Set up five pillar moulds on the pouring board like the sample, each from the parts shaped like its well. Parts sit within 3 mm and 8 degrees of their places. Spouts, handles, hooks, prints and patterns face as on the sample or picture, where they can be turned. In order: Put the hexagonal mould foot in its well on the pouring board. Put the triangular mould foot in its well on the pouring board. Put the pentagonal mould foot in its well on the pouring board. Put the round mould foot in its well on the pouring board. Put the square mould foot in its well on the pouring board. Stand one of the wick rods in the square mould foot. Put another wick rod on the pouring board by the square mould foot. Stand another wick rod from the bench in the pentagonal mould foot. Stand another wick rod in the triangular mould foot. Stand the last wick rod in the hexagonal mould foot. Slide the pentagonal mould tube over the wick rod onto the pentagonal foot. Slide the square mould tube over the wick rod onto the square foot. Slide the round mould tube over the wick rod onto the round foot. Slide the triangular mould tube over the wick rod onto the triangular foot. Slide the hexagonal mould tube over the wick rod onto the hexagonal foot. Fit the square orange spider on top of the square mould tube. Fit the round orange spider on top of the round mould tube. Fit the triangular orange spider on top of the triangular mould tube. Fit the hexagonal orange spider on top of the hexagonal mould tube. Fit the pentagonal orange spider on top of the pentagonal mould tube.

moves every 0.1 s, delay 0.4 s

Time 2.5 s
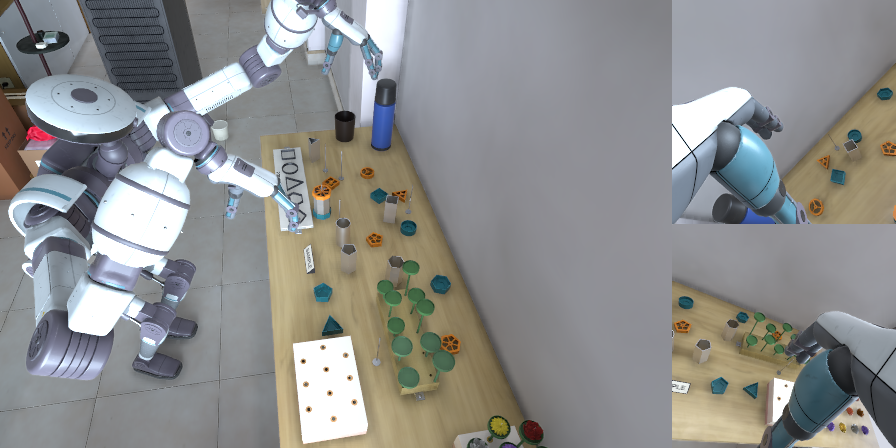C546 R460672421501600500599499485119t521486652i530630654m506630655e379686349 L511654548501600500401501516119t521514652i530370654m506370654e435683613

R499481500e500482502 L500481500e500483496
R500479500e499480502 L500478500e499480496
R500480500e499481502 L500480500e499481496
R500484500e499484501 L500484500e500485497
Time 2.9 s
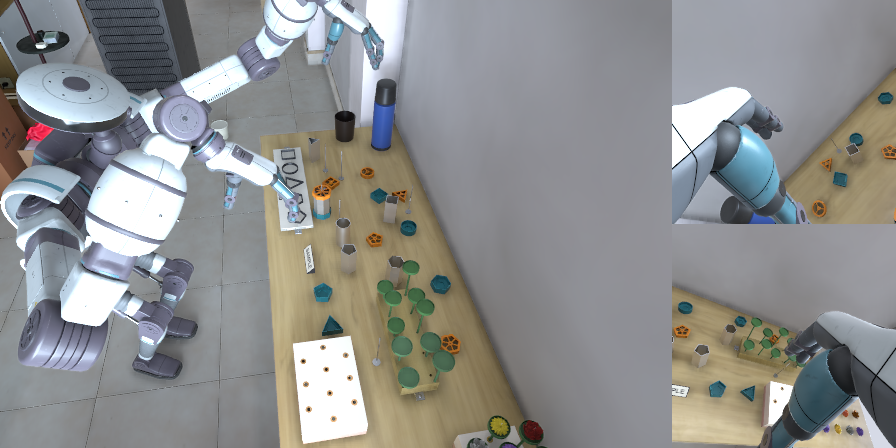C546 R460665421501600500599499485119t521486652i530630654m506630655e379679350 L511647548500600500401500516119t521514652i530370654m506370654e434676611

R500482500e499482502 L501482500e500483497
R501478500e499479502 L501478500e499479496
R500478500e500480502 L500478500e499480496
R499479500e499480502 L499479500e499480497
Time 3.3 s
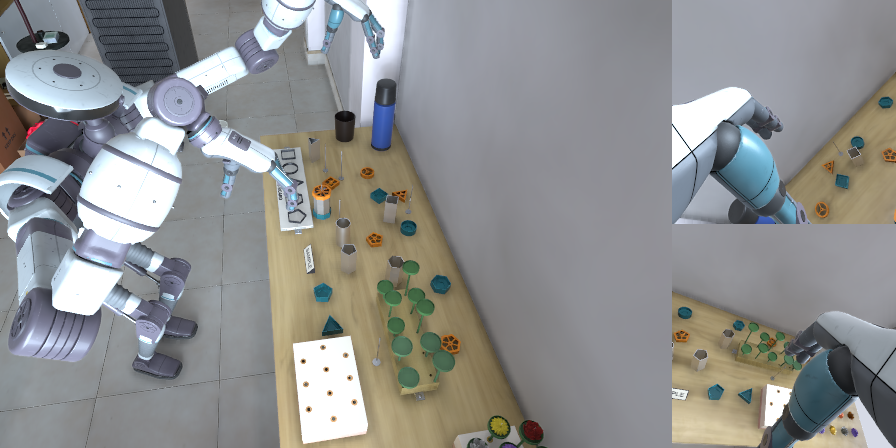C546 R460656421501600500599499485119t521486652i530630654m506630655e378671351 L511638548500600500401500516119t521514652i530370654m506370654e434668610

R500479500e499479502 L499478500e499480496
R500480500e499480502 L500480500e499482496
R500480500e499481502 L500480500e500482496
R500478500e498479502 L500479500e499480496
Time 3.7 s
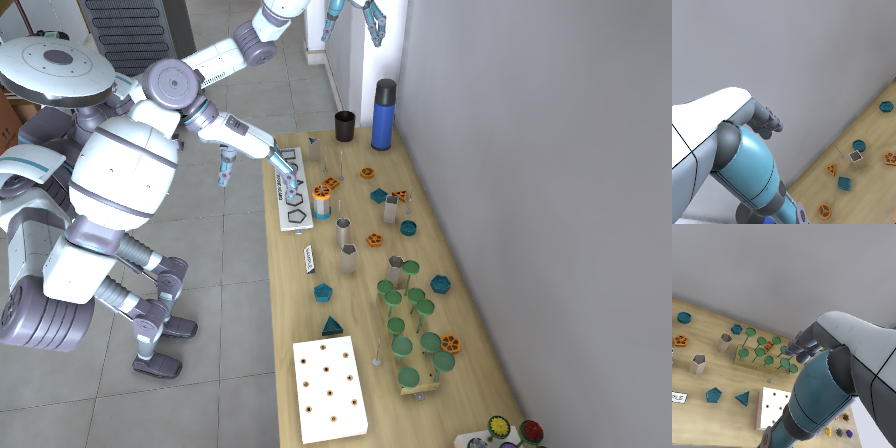C546 R460648421501600500599499485119t521486652i530630654m506630655e378664352 L511630548500600500401500516119t521514652i530370654m506370654e434661608

R500480500e498479502 L500480500e498481497
R500483500e498482501 L500482500e498483497
R500479500e497479502 L500478500e499479496
R500476500e496475502 L500476500e497477496
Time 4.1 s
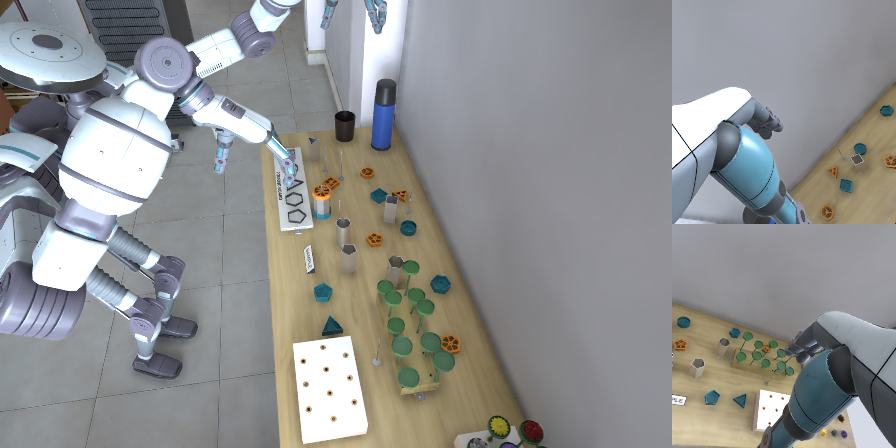C546 R460639420501600500599499485119t521486652i530630654m506630655e377655353 L511621548500600500401500516119t521514652i530370654m506370654e434653607

R499477500e495475501 L499478500e498478496
R500480500e495478502 L500481500e497480495
R501483500e494479501 L501484500e496482497
R501487499e494482501 L501487500e496485497
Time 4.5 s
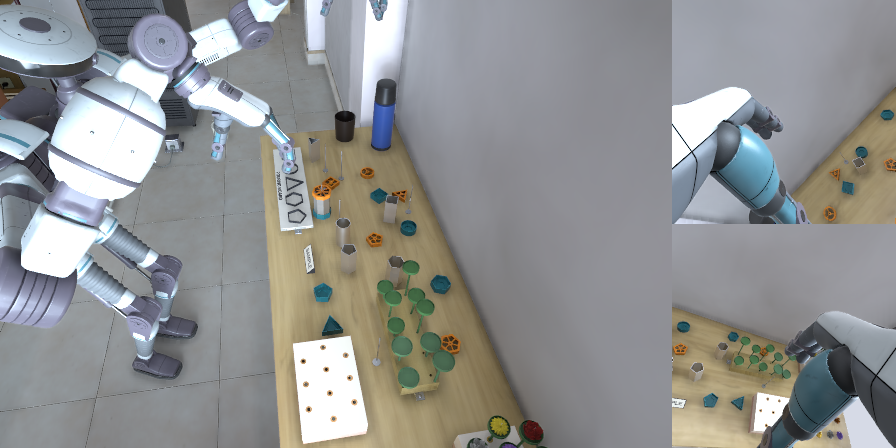C546 R460630421501600500599499485119t521486652i530630654m506630655e376646353 L511612548501600500401501516119t521514652i530370654m506370654e433644605

R501492499e496488501 L502492500
R502496500e499494501 L502497499500500501500e501496494
R502500500500500501500 L503501499e503501493
R501497500 L502497499
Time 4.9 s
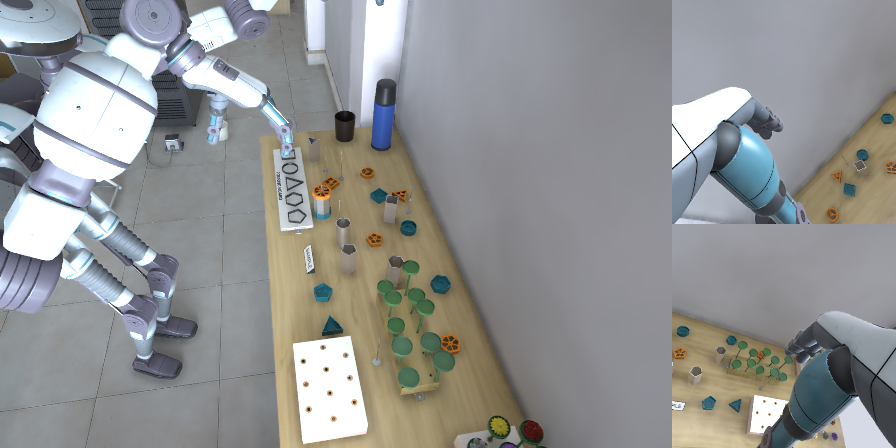C546 R460622421501600500599499485119t521486652i530630654m506630655e374636354 L511604548500600500401500516119t521514652i530370654m506370654e431636604

hold
R499499500
hold
hold
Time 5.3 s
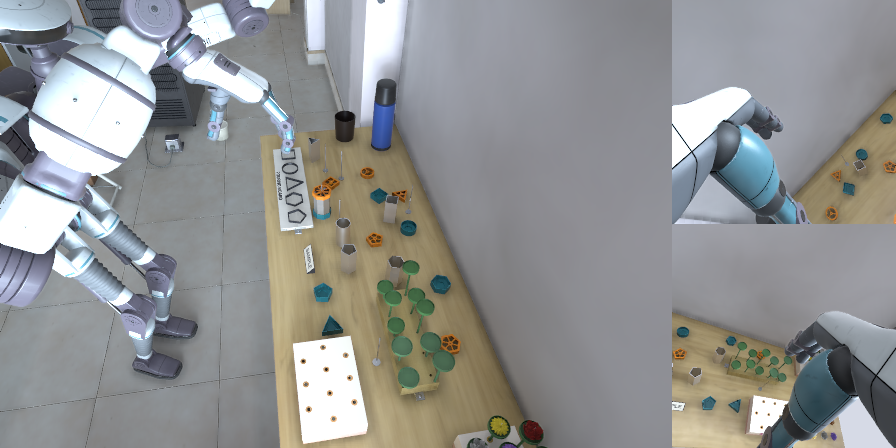C546 R461620421500600500599500485119t521486652i530630654m506630655e373633354 L512602548499600500401500516119t521514652i530370654m506370654e431634602

R494499494500501500500e492498495
R487500485e479493488
R477499474500503500500e469496482 L499499500
R468497465500504499500e462502478
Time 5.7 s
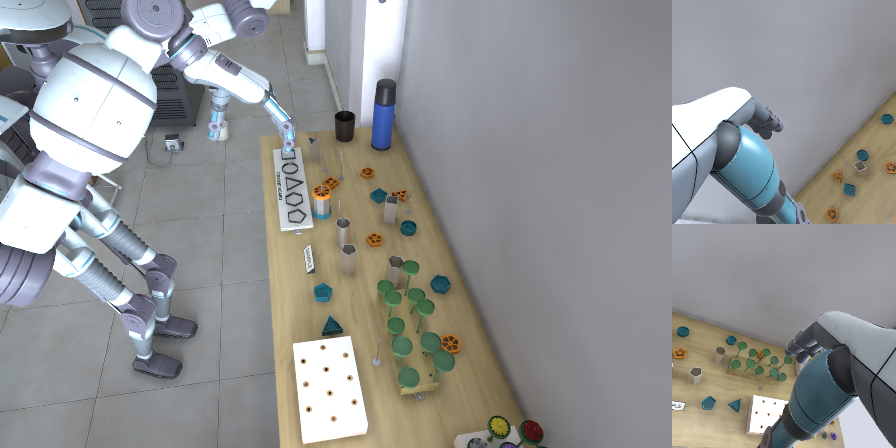C546 R461620420500600500599500485119t521486652i530630654m506630655e373633354 L512602548499600500401500516119t521514652i530370654m506370654e431634601

R461497462500504499500
R459501461500504501500
R459498462500505501500
R458498463500505501500
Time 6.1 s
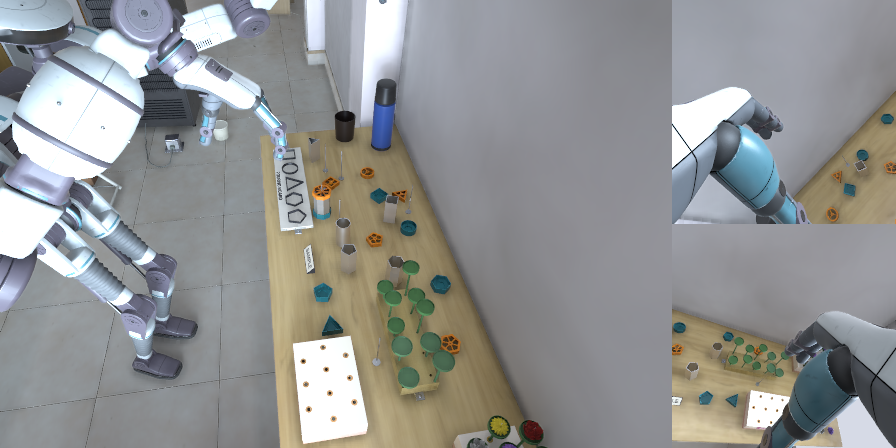C546 R456621415500600500598500483119t521486652i530630654m506630655e366632350 L512603548499600500401499516119t521514652i530370654m506370654e432634601

R455499465500504500500
R453499467500504500500
R452499468500505501500
R451499470500505501500
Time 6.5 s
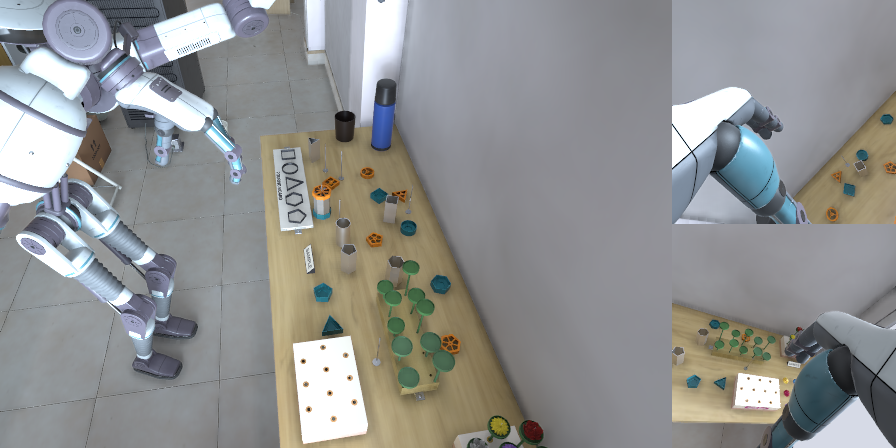C546 R439620398501600500597499476119t521486652i530630654m506630655e348635341 L512602548500600500401500516119t521514652i530370654m506370654e431634602

R451499472500505501500
R450499474500505501500
R450499476500505501500
R450499477500505501500
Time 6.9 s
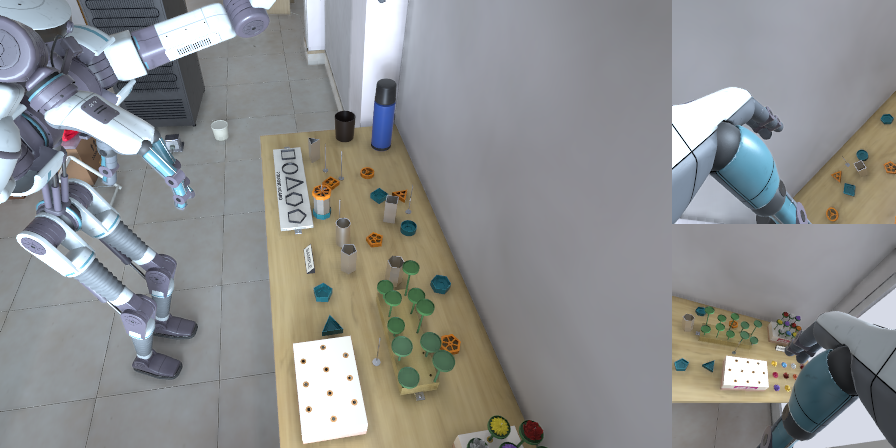C546 R420620384501600500595499470119t521486652i530630654m506630655e328640335 L512602548500600500401500516119t521514652i530370654m506370654e431634602

R455499482500504501500
R464499487500503501500
R478500492
hold
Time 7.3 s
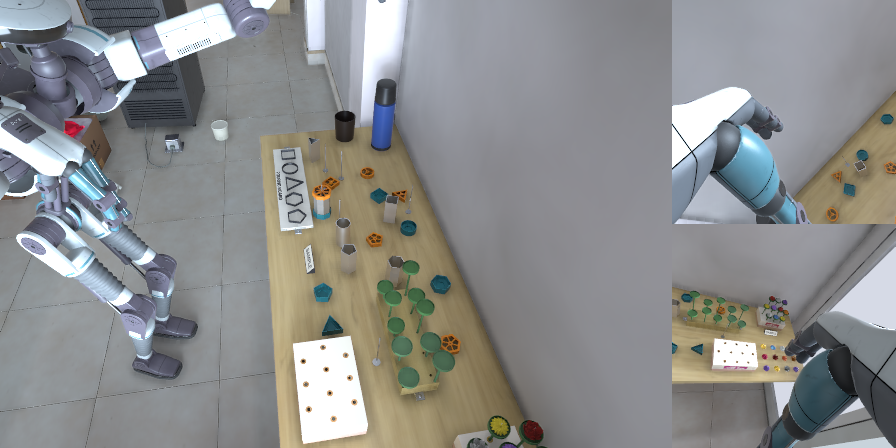C546 R399620373501600500593499463119t521486652i530630654m506630655e308645332 L512602548499600500401500516119t521514652i530370654m506370654e431634602

hold
hold
hold
hold
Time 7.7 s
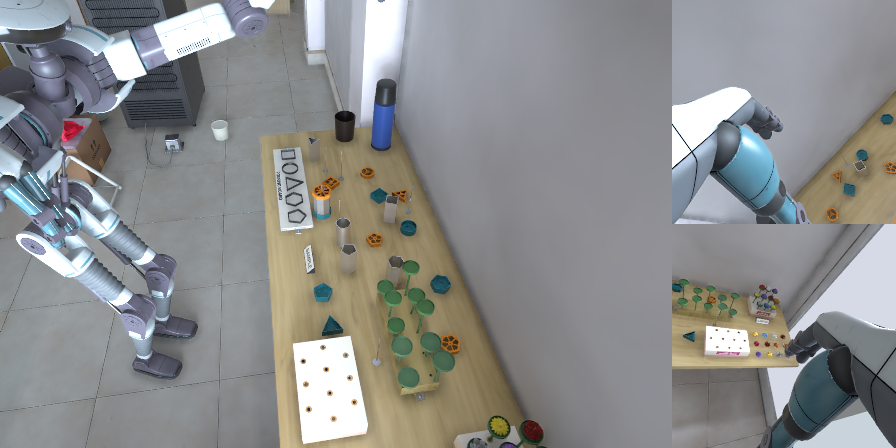C546 R383620367501600500591499459119t521486652i530630654m506630655e294648332 L511602548500600500401500516119t521514652i530370654m506370654e431634602

hold
R498499500
hold
R500500500
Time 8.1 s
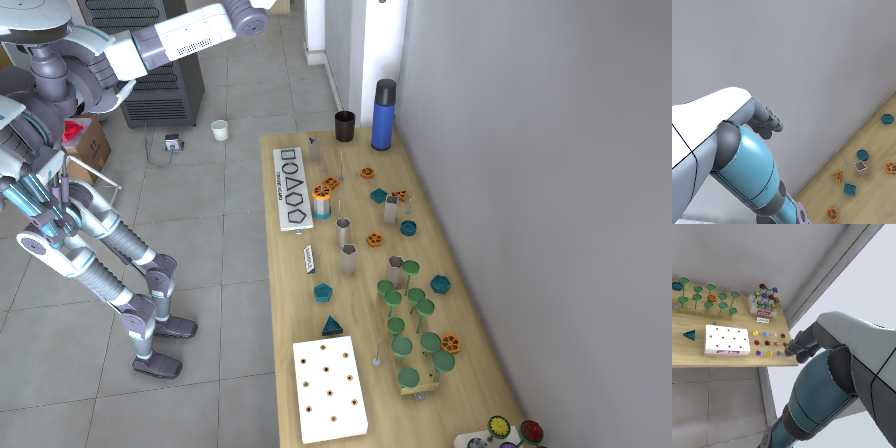C546 R383620367500600500591500459119t521486652i530630654m506630655e294648332 L512602548499600500401499516119t521514652i530370654m506370654e431634602

hold
hold
hold
B501498501
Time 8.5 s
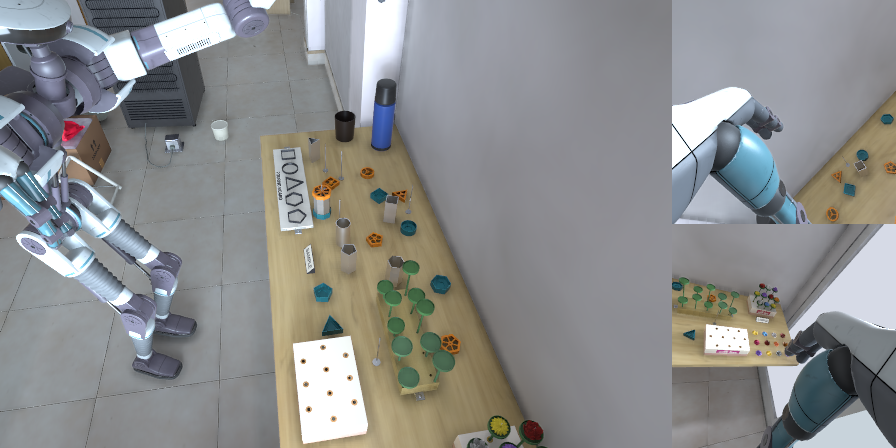C546 R382620366500600500591500459119t521486652i530630654m506630655e294648332 L512602548500600500401500516119t521514652i530370654m506370654e431634601

B503495502
B505491504
B506488505
B508485506
B510482507
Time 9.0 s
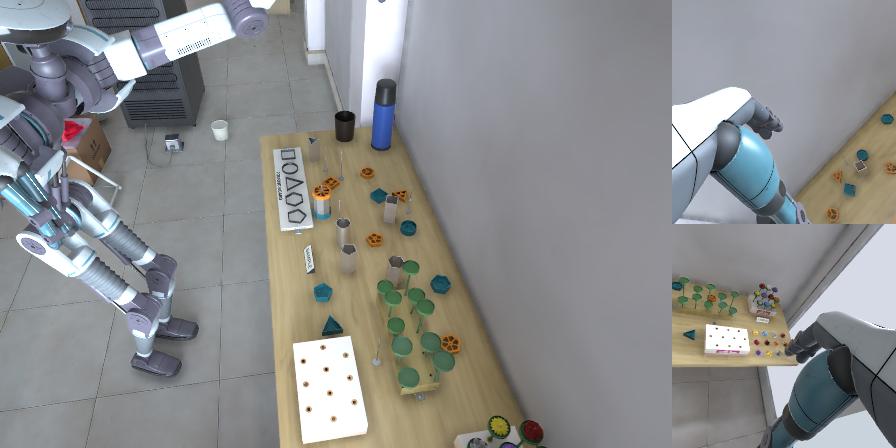C546 R383620366500600500591500459119t521486652i530630654m506630655e294648332 L512602548500600500401500516119t521514652i530370654m506370654e431634601

B511480508
B513477510
B514474511
B516471512
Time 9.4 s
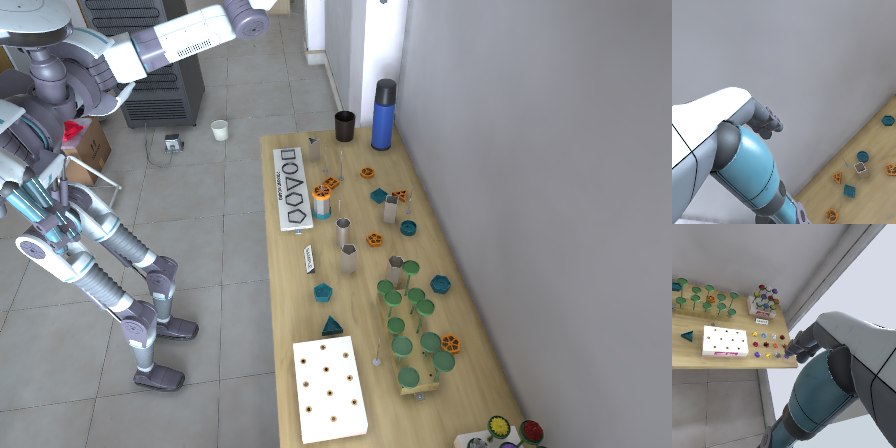C546 R386620363500600500592500460119t521486652i530630654m506630655e298648327 L513602546500600500401500514119t521514652i530370654m506370654e432634598

B517469512
B518468513
B519466514
B520464515
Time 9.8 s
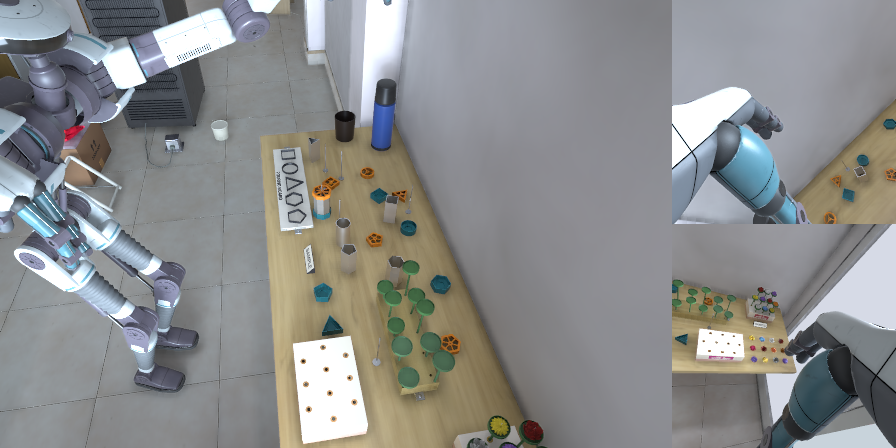C546 R394620355500600500593500463119t521486652i530630654m506630655e307648317 L515602542500600500401500511119t521514652i530370654m506370654e433634592

B521463516
B522462516
B522461516
B522460516
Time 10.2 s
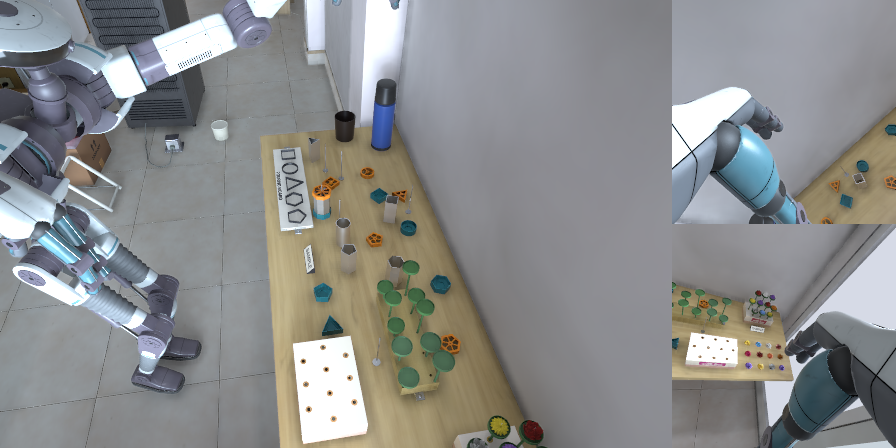C546 R405620344500600500594500466119t521486652i530630654m506630655e320648303 L520602535500600500400500508119t521514652i530370654m506370654e435634582

B522460517
B522460517
B522460517
B522460516
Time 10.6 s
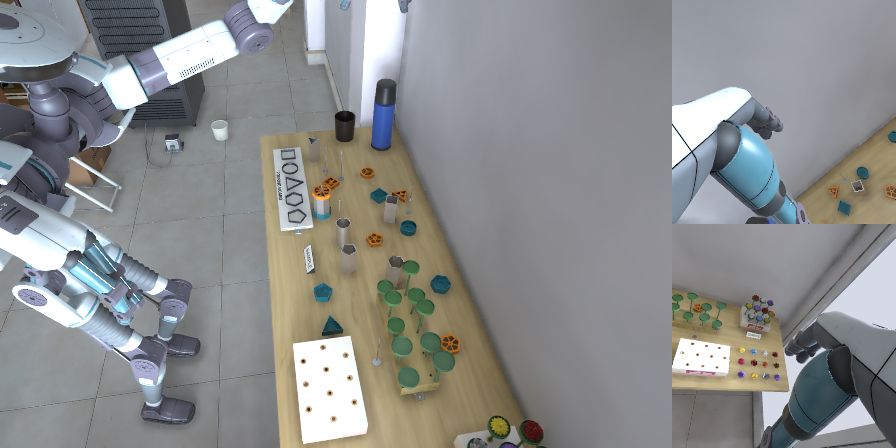C546 R420620332500600500596500471119t521486652i530630654m506630655e336648286 L525602528500600500400500503119t521514652i530370654m506370654e438634571

B522461516
B522462516
B521464515
B519465514
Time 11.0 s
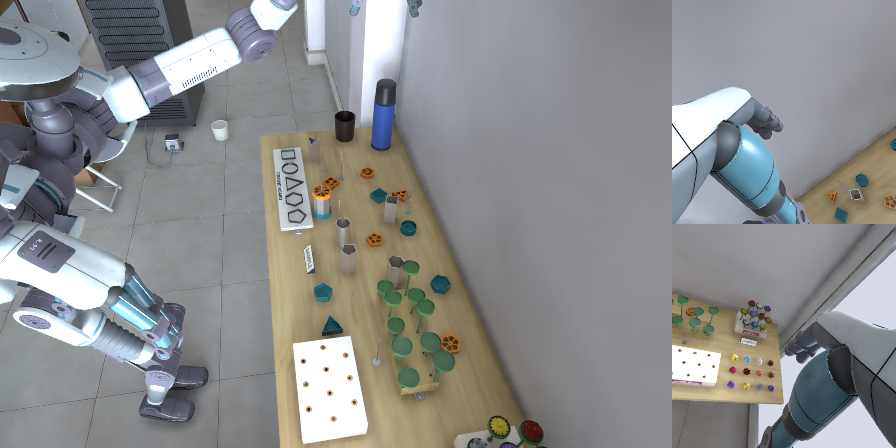C546 R435620319500600500597500476119t521486652i530630654m506630655e354648270 L530602521500600500400500498119t521514652i530370654m506370654e441634559

B518467514
B517468514
B517471512
B515473511
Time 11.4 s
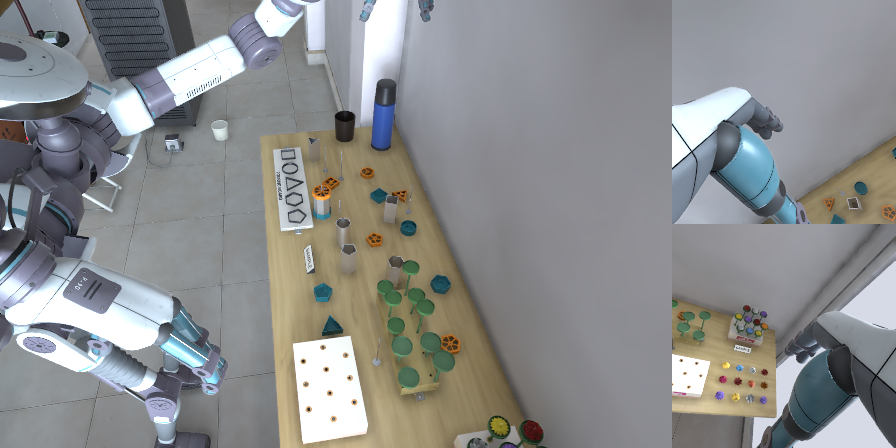C546 R450620308500600500598500480119t521486652i530630654m506630655e371648256 L536602514500600500400500493119t521514652i530370654m506370654e446634549

B514476510
B512478509
B510481508
B508484507
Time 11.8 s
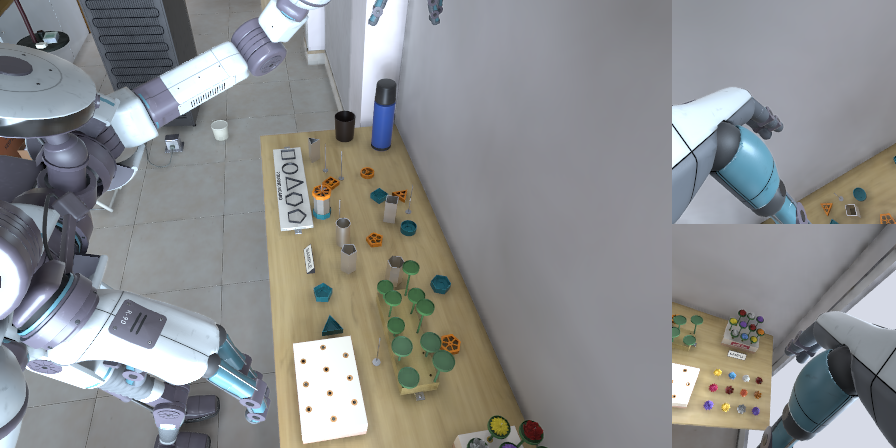C546 R463620300500600500599500484119t521486652i530630654m506630655e387648244 L541602509500600500401500489119t521514652i530370654m506370654e449634540

B507487505
B506490504
B504493503
hold
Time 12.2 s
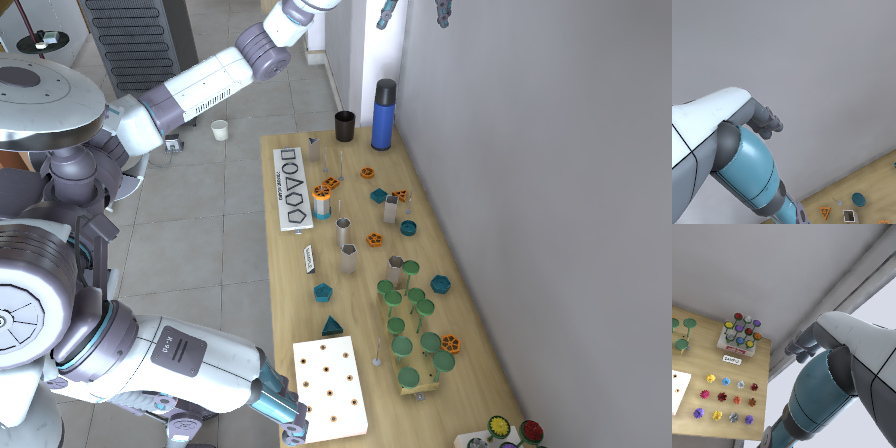C546 R473620294500600500599500487119t521486652i530630654m506630655e397648236 L545602505500600500401500487119t521514652i530370654m506370654e452634533

hold
hold
hold
hold
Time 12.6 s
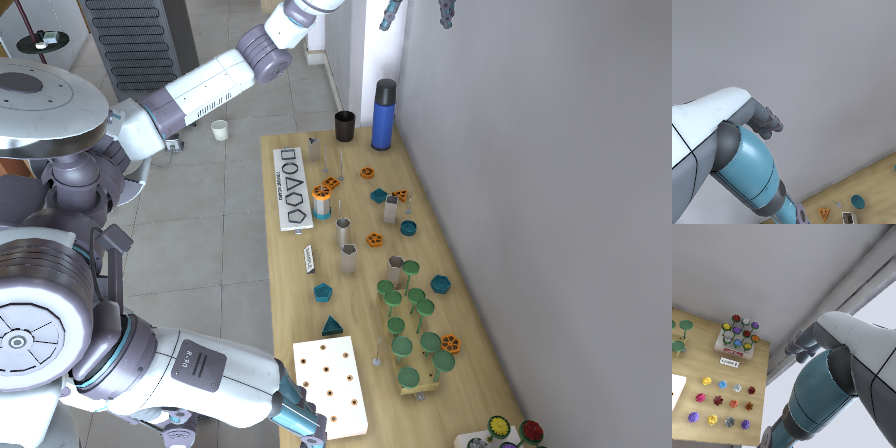C546 R477620291500600500599500488119t521486652i530630654m506630655e403648233 L546602503500600500401500485119t521514652i530370654m506370654e453634531

hold
hold
hold
hold
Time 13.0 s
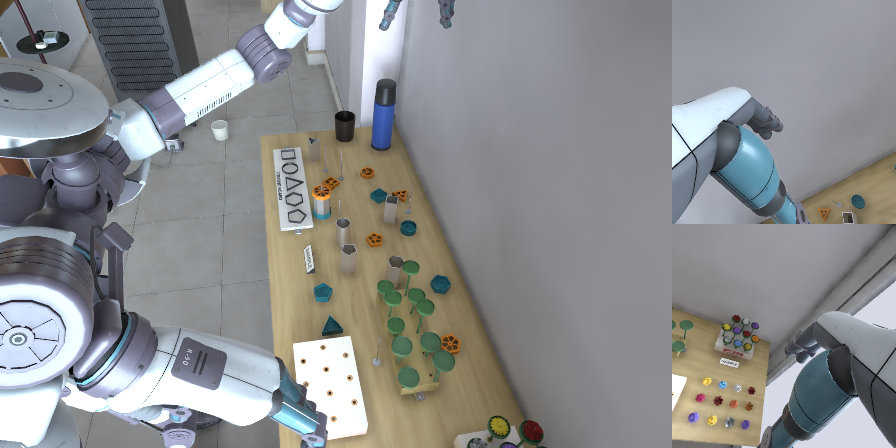C546 R477620292500600500599500488119t521486652i530630654m506630655e403648233 L546602504500600500401500485119t521514652i530370654m506370654e453634531

hold
L500501499
L503503496501500499500
L507506490502501498500e498501502
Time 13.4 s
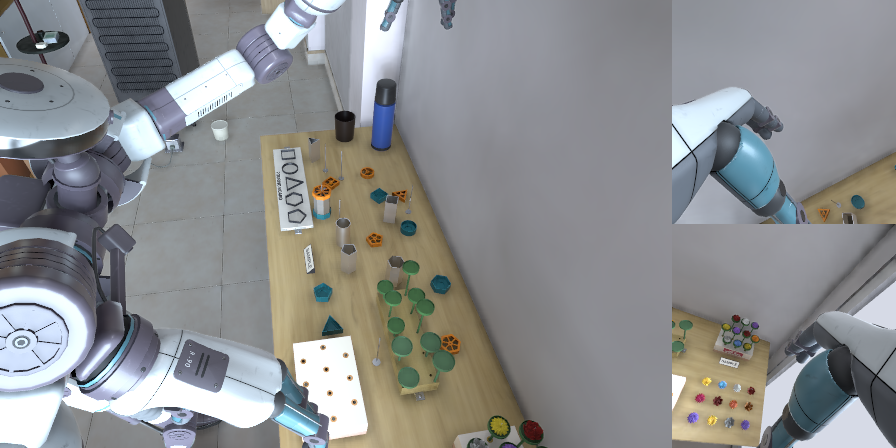C546 R477620292500600500599500488119t521486652i530630654m506630655e403648233 L546602504500600500401500485119t521514652i530370654m506370654e453634531

L511511484504501497500e497502503
L514516478505502496500e498502503
L517524471505503495500e498505504
L519531464505505494500e496506506
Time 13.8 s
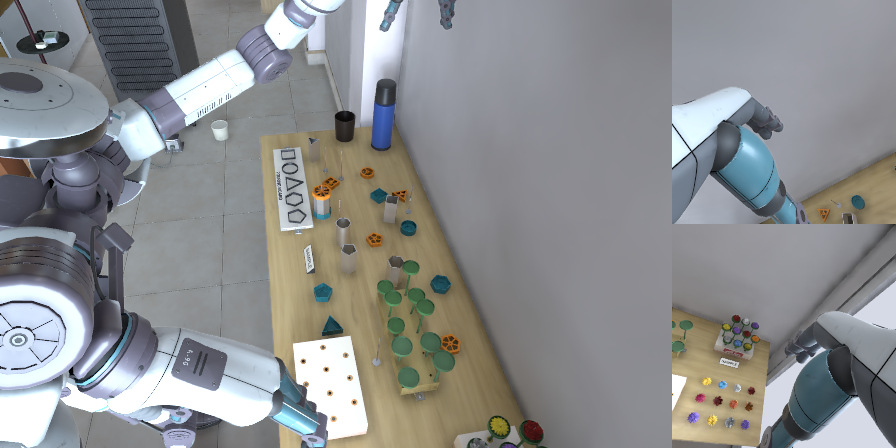C546 R477620292500600500599500488119t521486652i530630654m506630655e403648233 L546603503500600500401500485119t521514652i530370654m506370654e454634530

L519539458505506494500e496506506
L516550454505508495500e497508506
L513560451504510496500e495509508
L508569449503511497500e494510509
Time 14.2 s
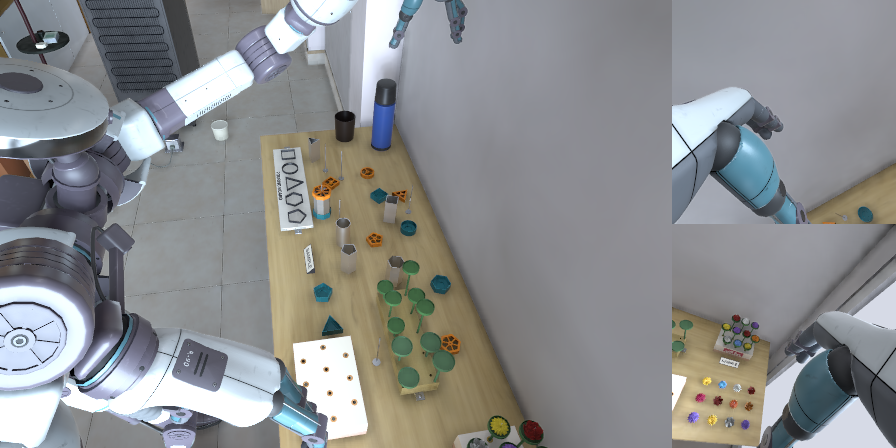C546 R477620292500600500599500488119t521486652i530630654m506630655e403648233 L552610495506600507401506488119t521514652i530370654m506370654e453635532

L501577449501512499500e493508509
L493583451499512502500e493509509
L485584454497512503500e493509509
L477587458496512505500e493509509
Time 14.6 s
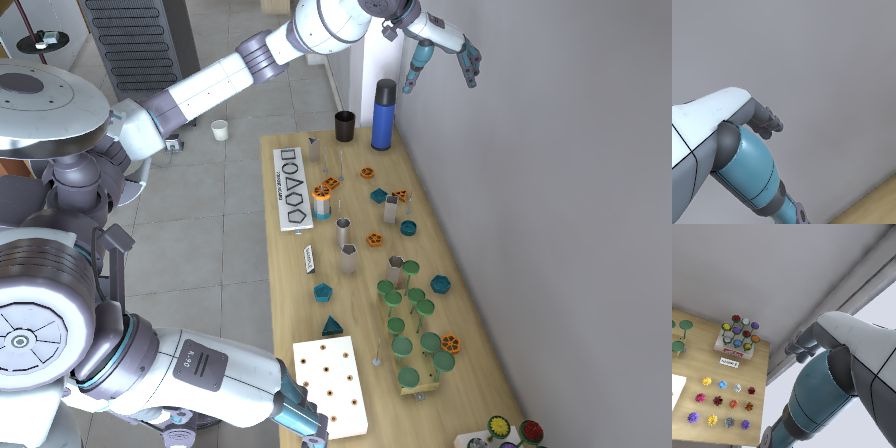C546 R477620292500600500599500488119t521486652i530630654m506630655e403648233 L560630476514598514401514500119t521514652i530370654m506370654e451638534

L471583464495511506500e492510510
L468574469494509507500e493508508
L467566475494508508500e494507507
L468554480495506507500e494506507
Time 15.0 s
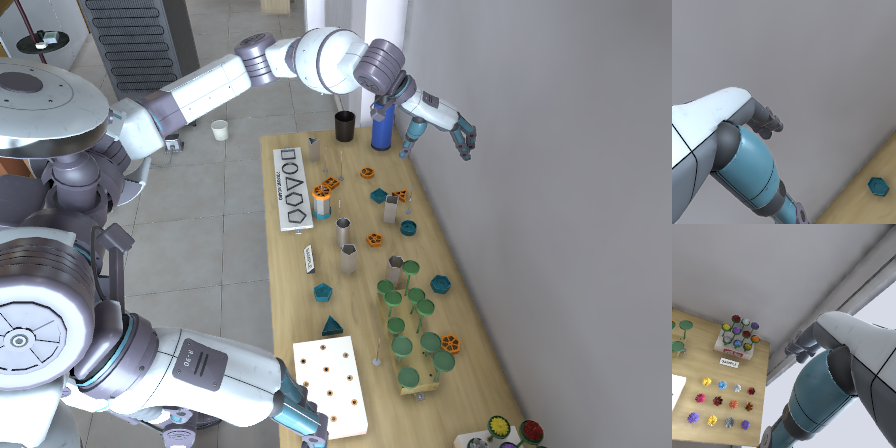C546 R477620292500600500599500488119t521486652i530630654m506630655e403648233 L558663455515598513402513517119t521514652i530370654m506370654e449641537

L472544485496505506500e496504504
L480530490496503505500e497503503
L489516495497502503500e498502502
L495508498
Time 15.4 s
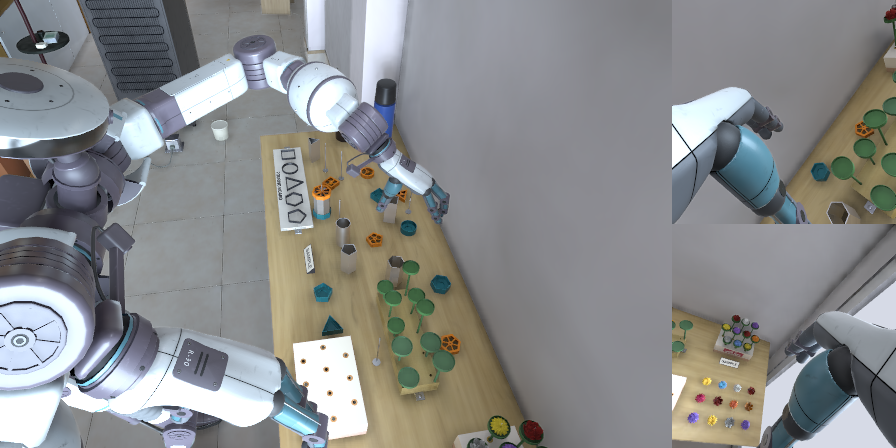C546 R477620292500600500599500488119t521486652i530630654m506630655e403648233 L545695441507600505405505530119t521514652i530370654m506370654e446644540

hold
hold
hold
hold
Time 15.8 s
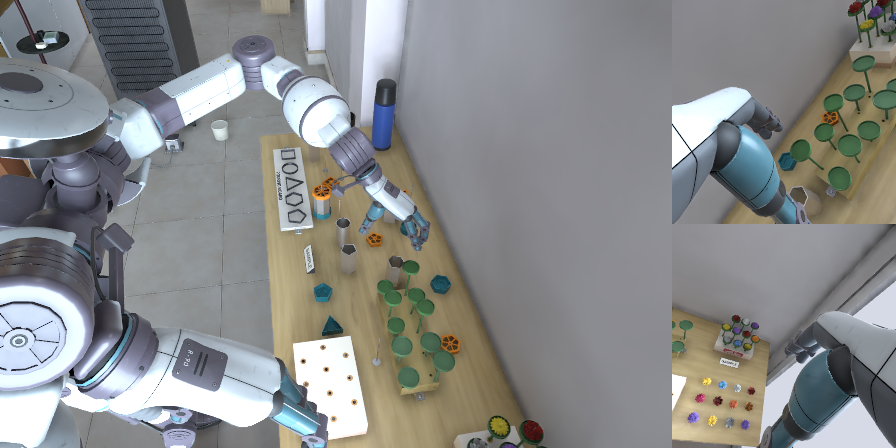C546 R477620292500600500599500488119t521486652i530630654m506630655e403648233 L535709437501600500406500534119t521514652i530370654m506370654e445646542

Li501500500
Li502500500m502500500
Li503500500m503500500
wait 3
Li501500500
